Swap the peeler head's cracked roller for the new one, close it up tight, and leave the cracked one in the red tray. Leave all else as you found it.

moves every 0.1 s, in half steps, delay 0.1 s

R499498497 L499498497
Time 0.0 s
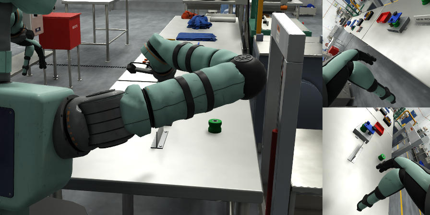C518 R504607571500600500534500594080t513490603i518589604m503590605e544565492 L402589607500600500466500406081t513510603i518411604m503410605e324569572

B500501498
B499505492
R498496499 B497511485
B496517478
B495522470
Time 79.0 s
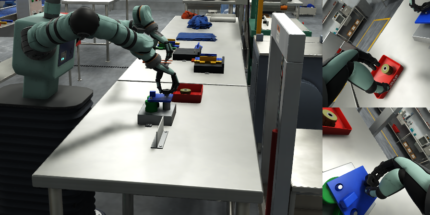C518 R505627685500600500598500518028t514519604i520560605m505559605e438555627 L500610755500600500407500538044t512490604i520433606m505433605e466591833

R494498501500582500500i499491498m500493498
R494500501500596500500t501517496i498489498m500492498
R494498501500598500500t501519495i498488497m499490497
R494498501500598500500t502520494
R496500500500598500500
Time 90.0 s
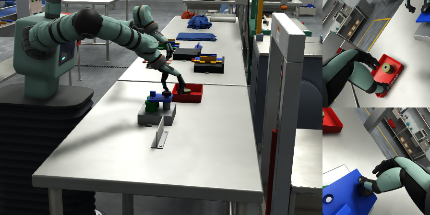C518 R509628685501600500599499511027t536527601i520567605m505567605e440556628 L500610757500600500407500538044t512490604i520433606m505433605e466591833

Rt467485501
Rt470487498
Rt490492499
Rt510495502
Rt516498503
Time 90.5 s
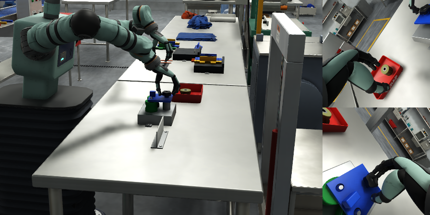C518 R505629684500600500599500512041t495514601i520567605m505567605e439556627 L500610754500600500408500538044t512490604i520433606m505433605e466591833

R492494505t514499502
R494494506t508500501
hold
hold
hold
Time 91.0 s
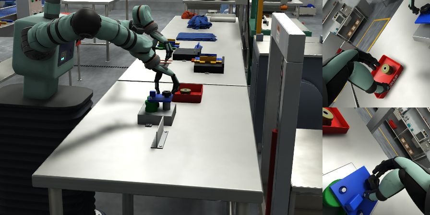C518 R505628686500600500599500512043t512511604i520567605m505567605e439556628 L500609755500600500407500538044t512490604i520433606m505433605e466591833

hold
R496496502500540500500
R497496501500576500500
R497496501500578500500
R497498501500564500500
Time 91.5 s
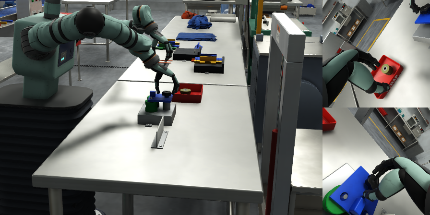C518 R505628686500600500599500484043t513511605i520567605m505567605e443554633 L500609755500600500407500538044t512490604i520433606m505433605e466591833

R499496502498538499500
R497496501
hold
hold
hold
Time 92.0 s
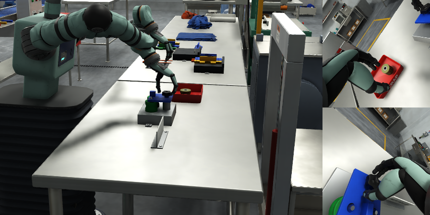C518 R505628686500600500589500455043t513511605i520567605m505567605e446553639 L500609755500600500407500538044t512490604i520433606m505433605e466591833

hold
R498498499
R499500494
R500500493
hold
hold
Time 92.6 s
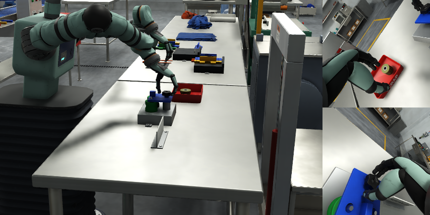C518 R505629685500600499589500455043t513511605i520567605m505567605e446553639 L500610755500600500407500538044t512490604i520433606m505433605e466591833

Rt500501500
Rt500505500i500495500m500495500
hold
Rt500505500
R498498499500502500500t500504500i500496500m500496500
Rt500504500i500496500m500496500
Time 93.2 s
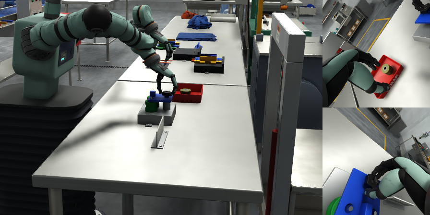C518 R505629685500600500589500455034t513516605i520562605m505563605e446553639 L500609755500600500407500538044t512490604i520433606m505433605e466591833

R497496501500502500500t500504500i500501500m500496500
Rt500506499i499498500m500498500
R497498501501504498500t501520495i499490498m500492497
R497498501501512498500t503531488i498483496m499485494
R497496501500520500500t502524492i499487497m499488496
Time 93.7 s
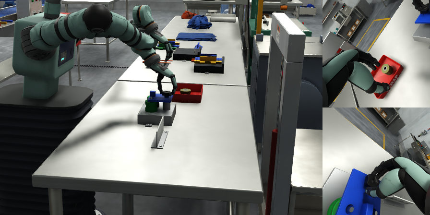C518 R505629685500600500587500451028t513520604i520561605m506561605e447553639 L500609755500600500407500538044t512490604i520433606m505433605e466591833

R498496499500534500500t503526491i498485496m499486495
R498496499500550500500m500485495
R498496499500574500500t503527490
R498496499500596500500
R498496499500604500500t503530488i498485495m499485494
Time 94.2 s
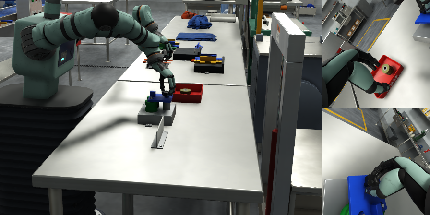C518 R505629685500600500552500415027t513520604i520559605m506560605e451553648 L500609755500600500407500538044t512490604i520433606m505433605e466591833

R497496501500604500500t504533486i498483495m499483493
R496498500500602500500t505535484i498482494
R496496500500602500500m499482492
R496496500500604500500
R497496501500596500500
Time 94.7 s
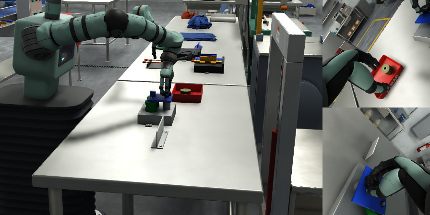C518 R505629685500600500456500410026t512520604i522559605m505560605e458559665 L500610755500600500407500538044t512490604i520433606m505433605e466591833

R496496500500558500500
R494496501499520497500
hold
Rt511533485i495482494m500481492
hold
R494496498502502501500
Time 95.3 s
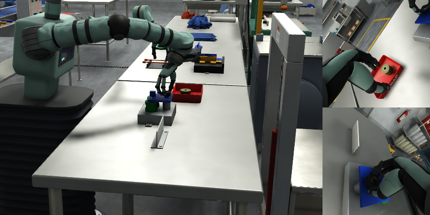C518 R506629685501600499427500432025t508522604i523558605m504560605e460564670 L500610755500600500407500538044t512490604i520433606m505433605e466591833

R494496498502506501500t512533485i494481494
R494496501500510500500
R494496501500518500500t513534485
R496496500501546498500
R494496501501566498500
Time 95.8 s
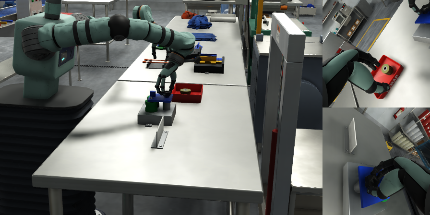C518 R506629685500600500421500439025t509521604i522559605m504560605e460565671 L500610755500600500407500538044t512490604i520433606m505433605e466591833

R494496501500548500500
hold
Rt515534484i495480493
hold
Rt513527490i496485495m501485495
